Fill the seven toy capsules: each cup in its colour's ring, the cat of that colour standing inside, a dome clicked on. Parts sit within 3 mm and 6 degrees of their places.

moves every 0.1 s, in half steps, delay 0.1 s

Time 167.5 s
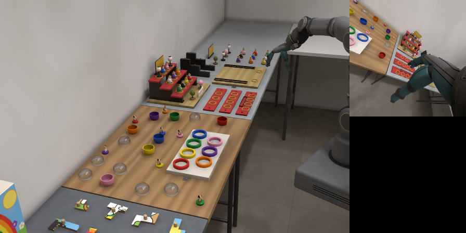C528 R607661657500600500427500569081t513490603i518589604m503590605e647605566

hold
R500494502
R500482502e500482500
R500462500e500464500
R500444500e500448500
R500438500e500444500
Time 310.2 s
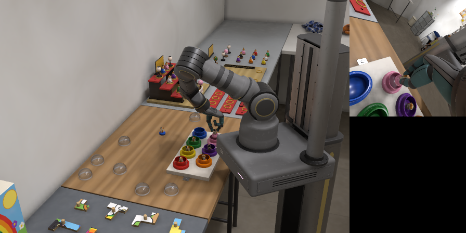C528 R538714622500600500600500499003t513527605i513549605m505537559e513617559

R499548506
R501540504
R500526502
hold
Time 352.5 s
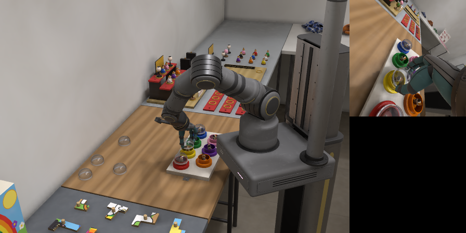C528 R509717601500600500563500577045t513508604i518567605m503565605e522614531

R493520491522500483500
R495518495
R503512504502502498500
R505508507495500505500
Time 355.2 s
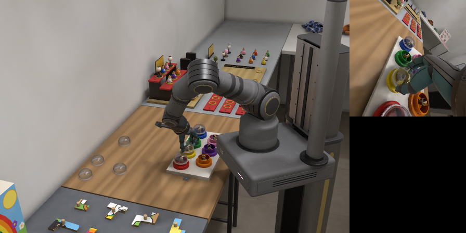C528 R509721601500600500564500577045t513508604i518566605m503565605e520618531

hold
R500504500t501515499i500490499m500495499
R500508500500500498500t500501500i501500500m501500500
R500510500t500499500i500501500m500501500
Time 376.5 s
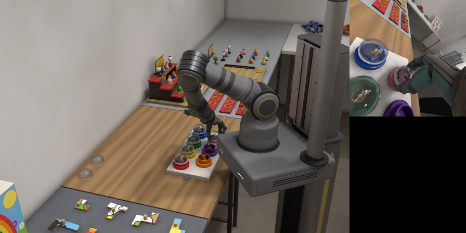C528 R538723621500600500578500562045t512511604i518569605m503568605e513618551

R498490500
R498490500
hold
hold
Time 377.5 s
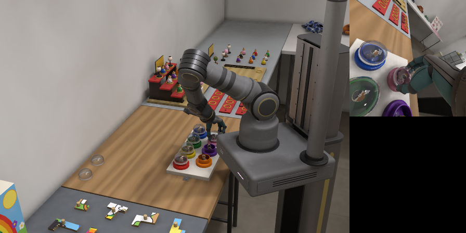C528 R538722621500600500578500562046t512510604i518569605m503568605e514617551

Rt500499500i500502500m500503500
Rt500498500i500503500m500503500
Rt500491500i500508500m500508500
R498498500t500487500i500513500m501513500
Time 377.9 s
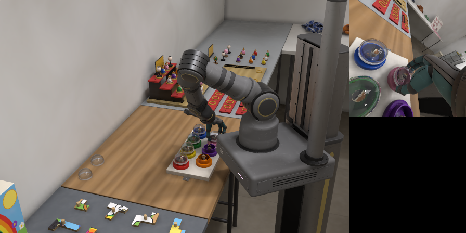C528 R538723621500600500578500562051t512508604i518572605m503571605e514617551

R498484500
R496466501i500505500
R482446498500490500500t501498500m500502500
R462436499500480500500
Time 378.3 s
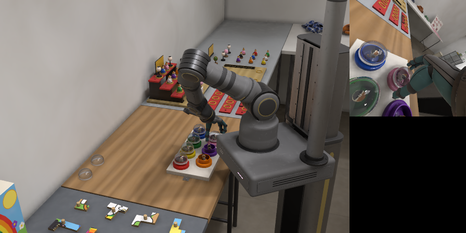C528 R538722621500600500578500562075t512496604i518584605m503583605e515616550

R423446496500468500500e535464463
R390464494500462500500e522482467
R366484491500458500500
R357494489500456500500
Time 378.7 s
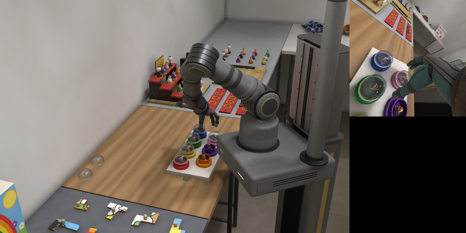C528 R527712621500600500568500573077t513495604i518584605m503584605e520610544

R355498485500456500500
R356500483500456500500
R356500481500458500500
R358500480500458502500
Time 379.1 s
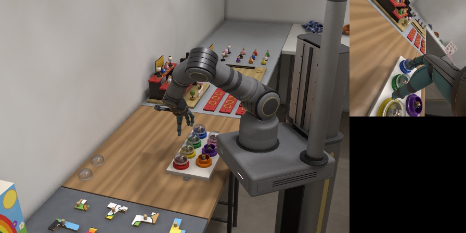C528 R503711619500600500547500588077t513495604i518584605m503584605e519613541

R358500478500456502500
R359500474500456502500
R359500470500456500500
R361498470500456500500
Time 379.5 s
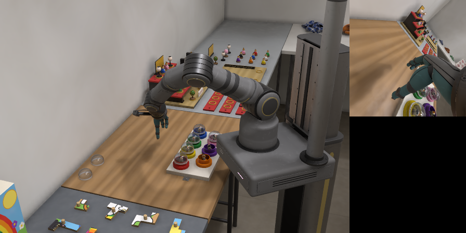C528 R479711615500600500524500597077t513495604i518584605m503584605e516617540

R359498468498456502500
R361498468498456502500
R360500466498456502500
R362500464500456502500
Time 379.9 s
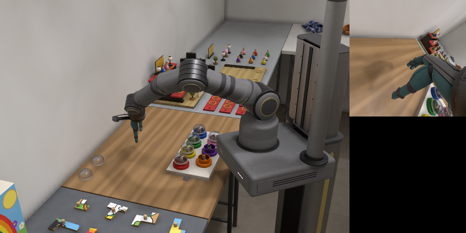C528 R456711609500600500498500600077t513495604i518584605m503584605e512622543

R362500464500456502500
R364502463500458502500
R375518468500458502500
R391536472500460500500
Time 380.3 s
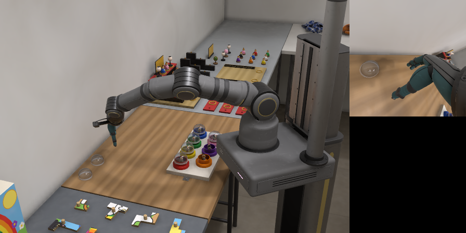C528 R432711603500600500473500596077t513495604i518584605m503584605e507632549

R425556482500466500500
R456562490500474502500
R483548496498484502500
hold
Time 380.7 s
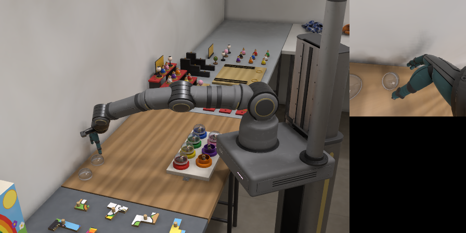C528 R418718599501600500454500589077t513495604i518584605m503584605e504646557

R498508500
hold
hold
hold
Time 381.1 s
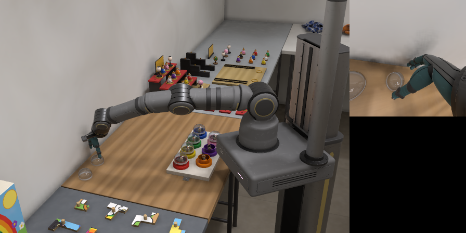C528 R417722599500600500451500587077t513495604i518584605m503584605e503649558

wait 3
R500526500t500506500i500494500m500494500
R502552500t500511500i500488500m500489500
R502564502t500512500i500488500m500488500
R500552502t500511500i500489500m500488500
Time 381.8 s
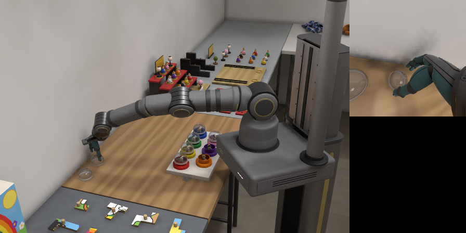C528 R417727599500600500451500587061t513502605i518575605m503576605e503651558

R500530500t500503500i500499500m500496500
R500514500t500505500i499496500m500498500
Rt500509499i499494499m500498499
Rt500514498i499490499m500496499
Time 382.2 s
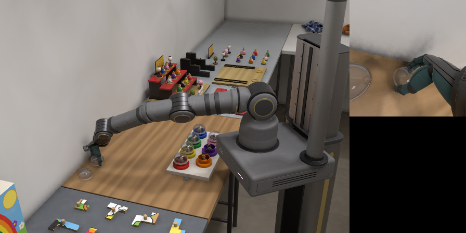C528 R417732599500600500451500587049t513508605i518570605m503570605e504657560

hold
R500500500t501514498i500490499m500494499
Ri500489499
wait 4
R500478500502504500500
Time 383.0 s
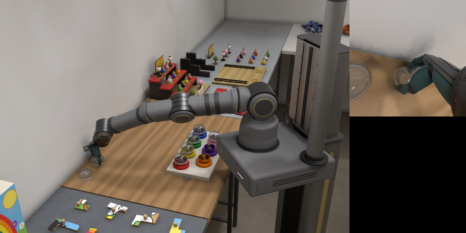C528 R417732599500600500451500587044t513511604i518567605m503568605e504658560

R504452499502510500500
R512420498502520500500
R526402497500530500500
R554402493500538500500
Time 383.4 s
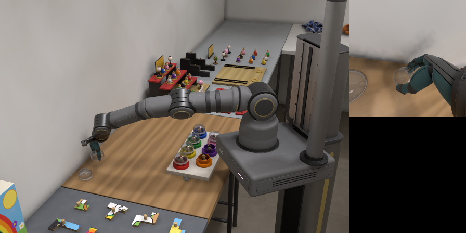C528 R418724599500600501457499590044t513511604i518567605m503568605e503653558

R583412487500542500500
R613438483500544500500
R631462483500546498500
R639484482500548498500
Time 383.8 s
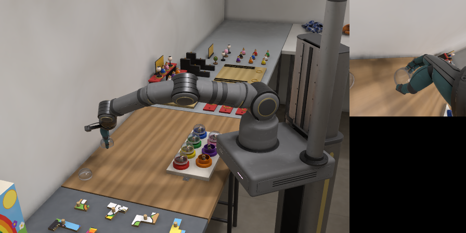C528 R432710597499600500480499598044t513511604i518567605m503568605e506635547

R639494484500548498500
R639500482500546498500
R639500482500546498500
R639500482500546498500
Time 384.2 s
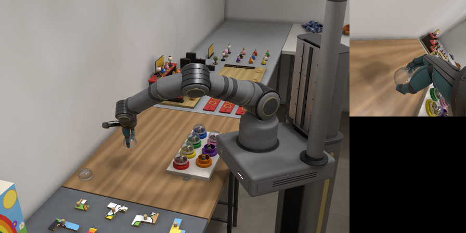C528 R452709594499600500504500600044t513511604i518567605m503568605e514623536

R639500482500548498500
R639500484500546498500
R639500484500546498500
R639500484500546498500
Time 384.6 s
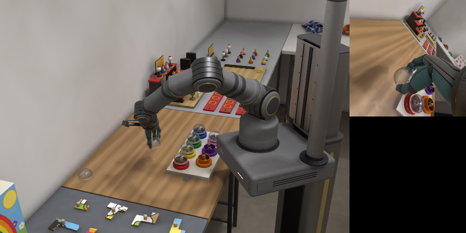C528 R475709591499600500530500595044t513511604i518567605m503568605e522616529

R639500482500548498500
R639502482502546498500
R637504482502546498500
R631512485500544498500
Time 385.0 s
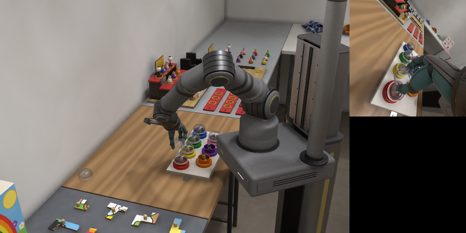C528 R502709588499600500557500582044t513511604i518567605m503568605e530610525

R619522484500542500500
R593536490500536500500
R563542492500528500500
R534534498500518498500
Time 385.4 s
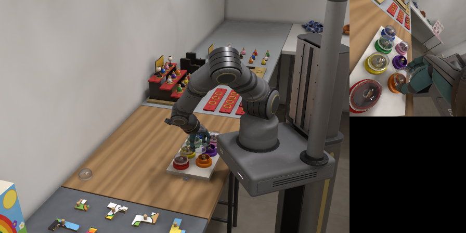C528 R521713585499600501574500567044t513511604i518567605m503568605e535607524

hold
hold
hold
hold
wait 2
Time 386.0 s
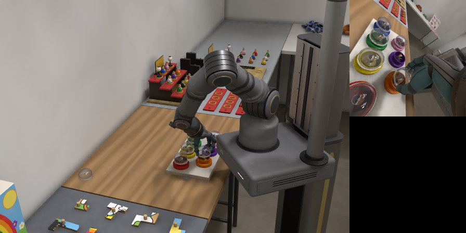C528 R524717585500600500578500563046t513510604i518567605m503568605e532609524

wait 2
R493508495509500489500
R489516491515500480500
R489522491515500480500
R494520497
R503512504502500498500
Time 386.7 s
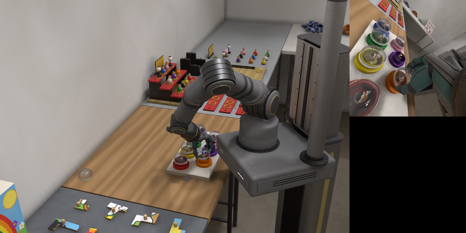C528 R523719584508599507577489562046t513509604i518567605m503568605e529615520

R507506507497500504500
R509506507490500513500
R507508507485500520500
R503508504
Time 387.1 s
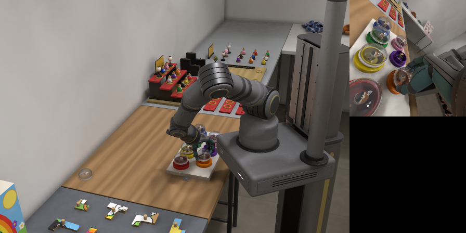C528 R523721585507600506578491562046t513509604i518567605m503568605e528616521

R500506502493500509500
R498504500
hold
hold
